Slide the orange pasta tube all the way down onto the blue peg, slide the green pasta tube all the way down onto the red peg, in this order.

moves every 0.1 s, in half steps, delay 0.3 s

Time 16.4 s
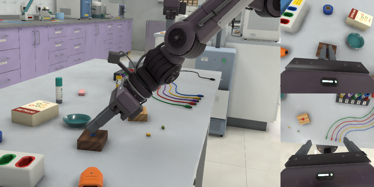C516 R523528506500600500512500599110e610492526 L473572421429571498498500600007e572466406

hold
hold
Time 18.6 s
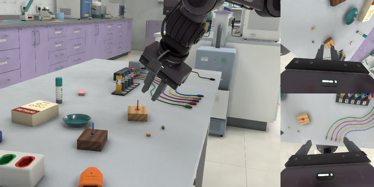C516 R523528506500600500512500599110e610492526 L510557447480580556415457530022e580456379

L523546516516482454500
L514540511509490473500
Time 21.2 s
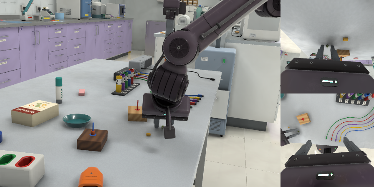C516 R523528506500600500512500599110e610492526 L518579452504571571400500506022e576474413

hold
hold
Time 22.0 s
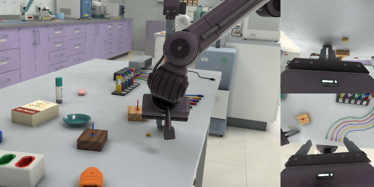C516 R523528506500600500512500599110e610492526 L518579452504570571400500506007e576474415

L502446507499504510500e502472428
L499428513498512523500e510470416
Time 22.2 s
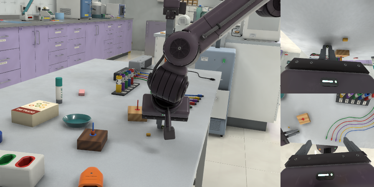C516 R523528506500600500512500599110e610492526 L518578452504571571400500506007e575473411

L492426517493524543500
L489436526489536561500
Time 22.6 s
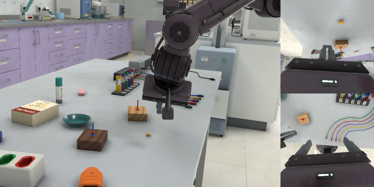C516 R523528506500600500512500599110e610492526 L516565454497573568403482515007e578466391

L484476526477544569500
L484484523472546567500
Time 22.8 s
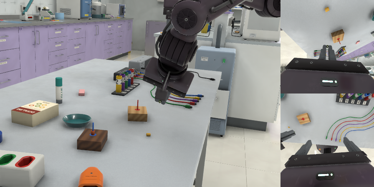C516 R523528506500600500512500599110e610492526 L515560457488575565415458533007e580463385

L484488523468546569500
L484492523465546566500
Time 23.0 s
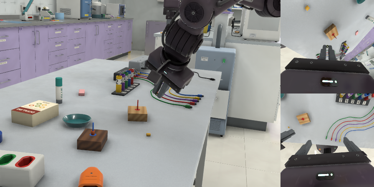C516 R523528506500600500512500599110e610492526 L513557460479576561436442550007e581461383

L484494523459546563500
L484498523457546561500
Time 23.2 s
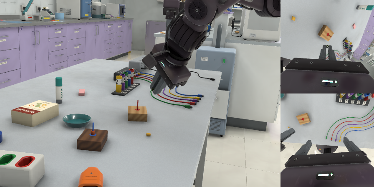C516 R523528506500600500512500599110e610492526 L510556462469577556463436567007e580460382

L481500523454544558500
L481504520453540552500e471494539
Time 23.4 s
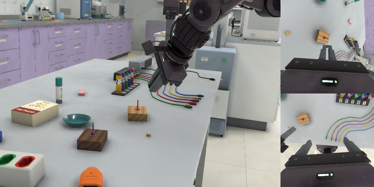C516 R523528506500600500512500599110e610492526 L508556465460576551492442581007e578459384

L484504517456536544500
L486506515460530537500
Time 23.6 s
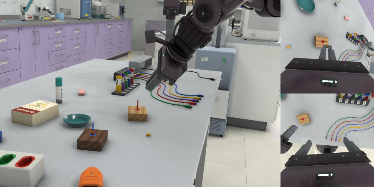C516 R523528506500600500512500599110e610492526 L506556467451575545518458589007e576458386

L490510513470522526500
L495514509479514519500
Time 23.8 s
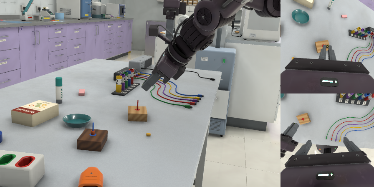C516 R523528506500600500512500599110e610492526 L504557469445573540536478591007e573457390

L497514506489506509500
L502512504497502503500
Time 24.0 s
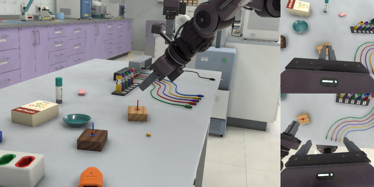C516 R523528506500600500512500599110e610492526 L502558470440572536546494589007e571457394

L503508500
L503504500500500500500
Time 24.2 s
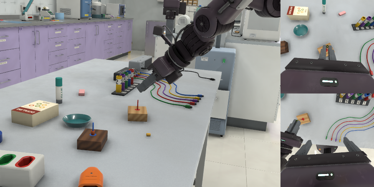C516 R523528506500600500512500599110e610492526 L501560471438571534549500587007e571458396

L503502503
hold
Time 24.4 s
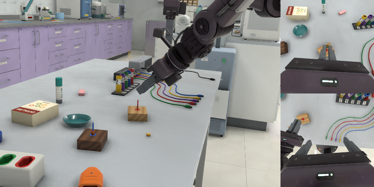C516 R523528506500600500512500599110e610492526 L501561471438571535549500587007e571459397

hold
hold
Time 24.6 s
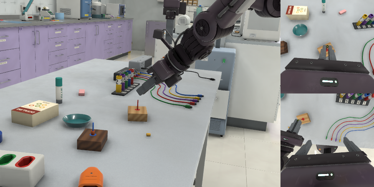C516 R523528506500600500512500599110e610492526 L501561471438571535549500587007e571459397

hold
hold
hold
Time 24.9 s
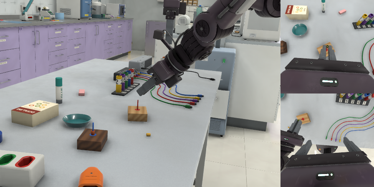C516 R523528506500600500512500599110e610492526 L502562471438571535549500587007e571459397

L503500500
hold
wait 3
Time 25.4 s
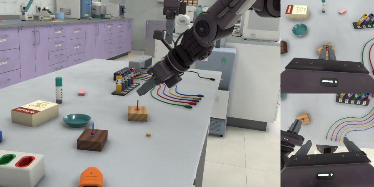C516 R523528506500600500512500599110e610492526 L502562471438571535549500587007e571459397

L501498501
L500498503
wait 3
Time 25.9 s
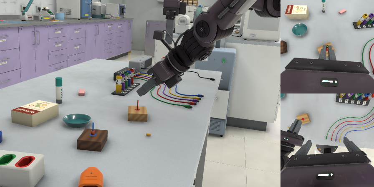C516 R523528506500600500512500599110e610492526 L501562471438571535549500587007e571459397

L499504499
L497512497
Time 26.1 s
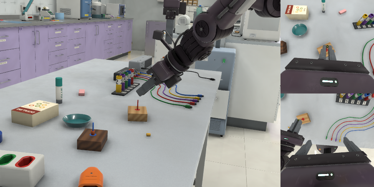C516 R523528506500600500512500599110e610492526 L501562471438571535549500587007e571459398

L500512500
L503510503
L503508503
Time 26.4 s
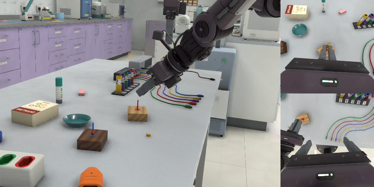C516 R523528506500600500512500599110e610492526 L501563471438571535549500587007e571460398

L503506500
hold
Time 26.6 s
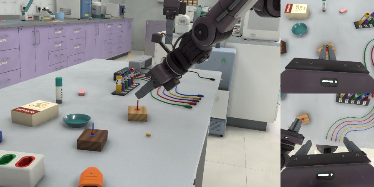C516 R523528506500600500512500599110e610492526 L500564471438571535549500587007e571461399

hold
hold
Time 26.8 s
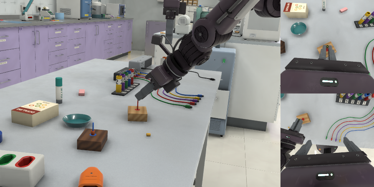C516 R523528506500600500512500599110e610492526 L501565471438571535549500587007e571462400

L503500503
L504502501
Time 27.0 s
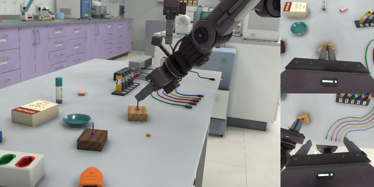C516 R523528506500600500512500599110e610492526 L501566470438571535549500587007e571462400

L504502501
L503504500
L503504503
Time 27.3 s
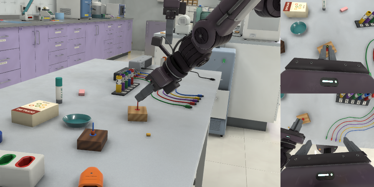C516 R523528506500600500512500599110e610492526 L501566471438571535549500587007e571462400

L503504503
L501506501
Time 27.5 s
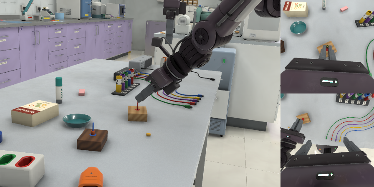C516 R523528506500600500512500599110e610492526 L501567470438571535549500587007e572463400

L503510500
L503514500
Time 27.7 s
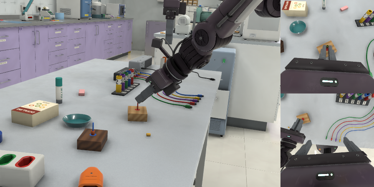C516 R523528506500600500512500599110e610492526 L501567471438571535549500587007e572463401

L501516501
L501514501
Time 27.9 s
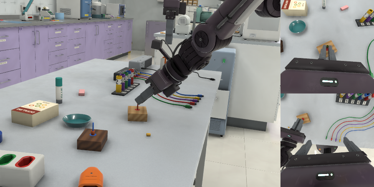C516 R523528506500600500512500599110e610492526 L501569471438571535549500587007e572464401

L504508501
L503502503
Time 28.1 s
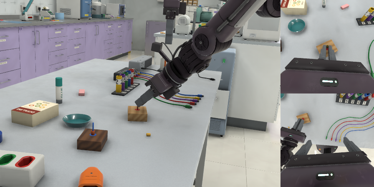C516 R523528506500600500512500599110e610492526 L501571471438571535549500587007e572465402

hold
hold
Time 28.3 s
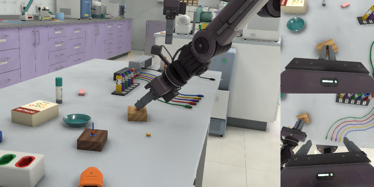C516 R523528506500600500512500599110e610492526 L501572471438571535549500587007e572466403

hold
L501498499500500500515
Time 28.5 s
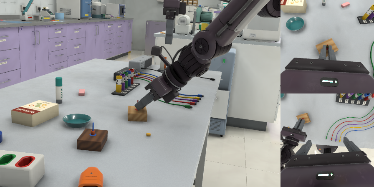C516 R523528506500600500512500599110e610492526 L501572471438571535549500587007e573466403

hold
hold
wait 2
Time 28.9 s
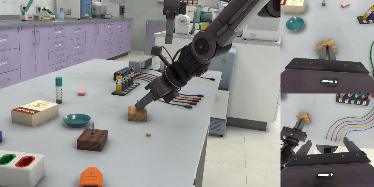C516 R523528506500600500512500599110e610492526 L501572471438571535549500587008e573466403

hold
L503492503
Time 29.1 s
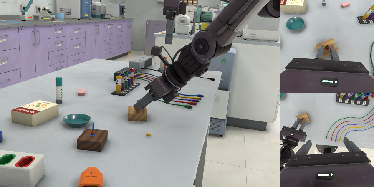C516 R523528506500600500512500599110e610492526 L501572471438571535549500587022e573466403

L504482501
L504464498
L507444496
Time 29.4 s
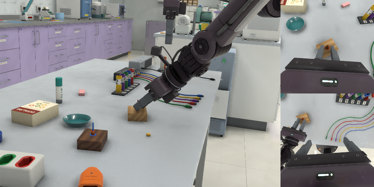C516 R523528506500600500512500599110e610492526 L501572471438571535549500587022e572466403

L512428487
L521418478
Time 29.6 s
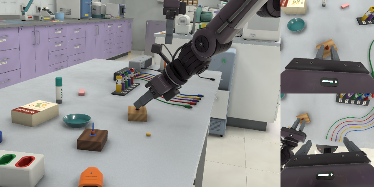C516 R523528506500600500512500599110e610492526 L501568471438571535549500587022e572464401

L527422471e507446443
L532432467
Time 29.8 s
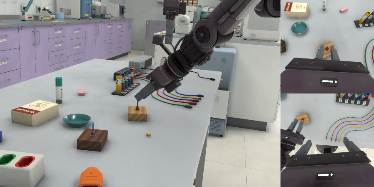C516 R523528506500600500512500599110e610492526 L502561469438571535549500587022e572459395

L529452469
L521474481
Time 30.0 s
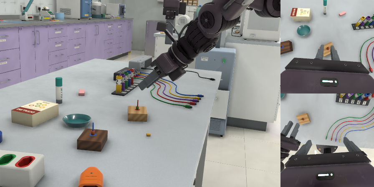C516 R523528506500600500512500599110e610492526 L505552466438571535549500587022e573452388

L510488493
hold
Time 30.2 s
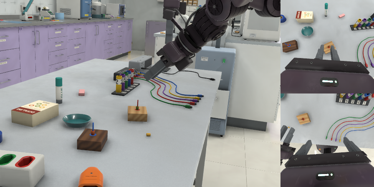C516 R523528506500600500512500599110e610492526 L508546462438571535549500587022e575448382

hold
hold
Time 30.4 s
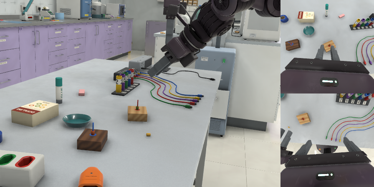C516 R523528506500600500512500599110e610492526 L509545461438571535549500587022e576447381

hold
hold
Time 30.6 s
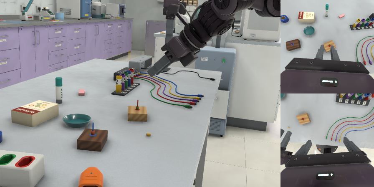C516 R523528506500600500512500599110e610492526 L509545461438571535549500587022e576447381

hold
hold
hold
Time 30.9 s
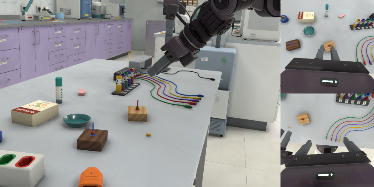C516 R523528506500600500512500599110e610492526 L509545461438571535549500587022e576447381

hold
hold
